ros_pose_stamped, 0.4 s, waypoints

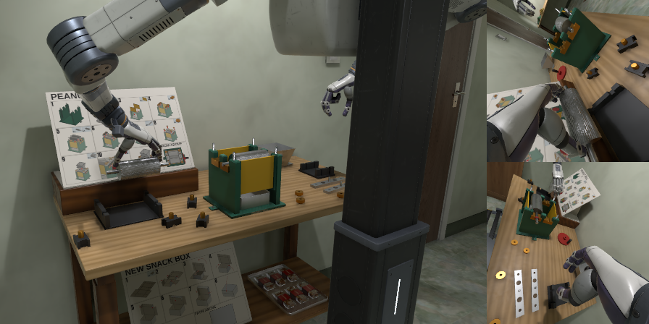R 407 -388 1048, 0 0 -100, 58 82 1, 39, tips 15 20 124, 23 73 125, 6 73 125, -10 41 66, -22 39 59. L 537 297 933, 38 0 -93, 1 100 1, 96, tips 15 14 122, 23 -115 119, 5 -114 123, -12 -108 121, -28 -105 102. Base. Camera -586 644 1261, 81 -52 -28, -54 -84 1
right_pose: {position: {x: 0.4067, y: -0.3882, z: 1.0481}, orientation: {x: 0.303, y: 0.953, z: 0.002, w: 0.001}}
right_gripper: {position: 0.0385}
right_thumb: {thumb_x: 0.0151, thumb_y: 0.0198, thumb_z: 0.1242}
right_index: {index_x: 0.0234, index_y: 0.0732, index_z: 0.1252}
right_middle: {middle_x: 0.0062, middle_y: 0.0734, middle_z: 0.1253}
right_ring: {ring_x: -0.0101, ring_y: 0.0405, ring_z: 0.0663}
right_little: {little_x: -0.0218, little_y: 0.0394, little_z: 0.0592}
left_pose: {position: {x: 0.5365, y: 0.2974, z: 0.9331}, orientation: {x: 0.007, y: 0.981, z: 0.003, w: 0.192}}
left_gripper: {position: 0.0960}
left_thumb: {thumb_x: 0.0151, thumb_y: 0.0143, thumb_z: 0.1215}
left_index: {index_x: 0.0225, index_y: -0.1149, index_z: 0.1187}
left_middle: {middle_x: 0.0047, middle_y: -0.1139, middle_z: 0.1228}
left_ring: {ring_x: -0.0125, ring_y: -0.1083, ring_z: 0.1212}
left_little: {little_x: -0.0279, little_y: -0.1045, little_z: 0.1021}
base: {forward: 0.0000, left: 0.0000, turn_left: 0.000}

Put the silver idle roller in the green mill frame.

right_pose: {position: {x: 0.4059, y: -0.3888, z: 1.0482}, orientation: {x: 0.303, y: 0.953, z: 0.002, w: 0.002}}
right_thumb: {thumb_x: 0.0153, thumb_y: 0.0199, thumb_z: 0.1243}
right_ring: {ring_x: -0.0102, ring_y: 0.0407, ring_z: 0.0659}
right_little: {little_x: -0.0215, little_y: 0.0394, little_z: 0.0592}
left_pose: {position: {x: 0.5142, y: 0.2267, z: 1.0030}, orientation: {x: 0.008, y: 0.981, z: 0.000, w: 0.192}}
left_thumb: {thumb_x: 0.0111, thumb_y: -0.0072, thumb_z: 0.1247}
left_index: {index_x: 0.0211, index_y: -0.0989, index_z: 0.1233}
left_middle: {middle_x: 0.0042, middle_y: -0.0969, middle_z: 0.1256}
left_ring: {ring_x: -0.0124, ring_y: -0.1089, ring_z: 0.1208}
left_little: {little_x: -0.0281, little_y: -0.1061, little_z: 0.1016}
